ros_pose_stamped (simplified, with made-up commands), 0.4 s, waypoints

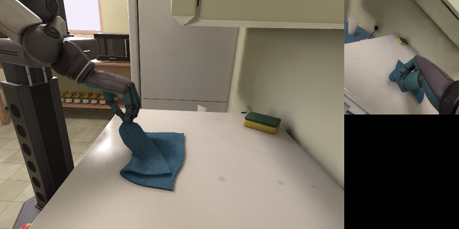R 484 -85 918, 19 14 -97, 77 60 24, 2, tips 16 36 124, 21 53 125, 4 53 125, -13 47 121, -27 49 109. Camera 814 -469 1135, -42 82 -39, 88 47 3
pose: {position: {x: 0.4837, y: -0.0854, z: 0.9176}, orientation: {x: 0.437, y: 0.892, z: 0.106, w: 0.055}}
gripper: {position: 0.0017}
thumb: {thumb_x: 0.0164, thumb_y: 0.0362, thumb_z: 0.1240}
index: {index_x: 0.0206, index_y: 0.0533, index_z: 0.1253}
middle: {middle_x: 0.0036, middle_y: 0.0525, middle_z: 0.1253}
ring: {ring_x: -0.0126, ring_y: 0.0473, ring_z: 0.1213}
little: {little_x: -0.0273, little_y: 0.0490, little_z: 0.1090}

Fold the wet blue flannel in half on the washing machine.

pose: {position: {x: 0.5136, y: -0.0669, z: 0.9248}, orientation: {x: 0.461, y: 0.876, z: 0.123, w: 0.069}}
gripper: {position: 0.0000}
thumb: {thumb_x: 0.0166, thumb_y: 0.0523, thumb_z: 0.1183}
index: {index_x: 0.0202, index_y: 0.0440, index_z: 0.1217}
middle: {middle_x: 0.0040, middle_y: 0.0471, middle_z: 0.1229}
ring: {ring_x: -0.0126, ring_y: 0.0472, ring_z: 0.1213}
little: {little_x: -0.0272, little_y: 0.0489, little_z: 0.1090}
